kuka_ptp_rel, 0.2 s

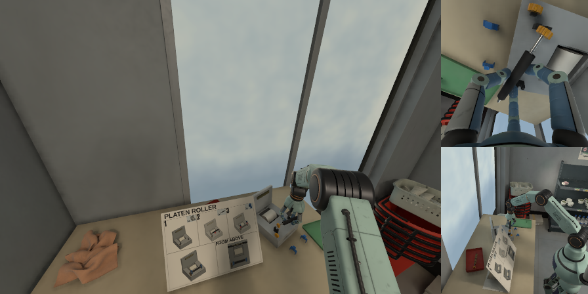R joints 30 48 74 2 54 -37, 530 -312 946, 0 -1 -100, 99 10 0, 33, tips 0 -15 148, 25 13 147, -27 13 148. Torso joints 322. Base. Camera 58 187 1609, 89 -23 -39, -25 -97 0

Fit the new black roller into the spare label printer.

PTP_REL {A1 -1.77, A2 -0.22, A3 0.32, A4 0.40, A5 -0.03, A6 -7.45}
GRIP(18.0)
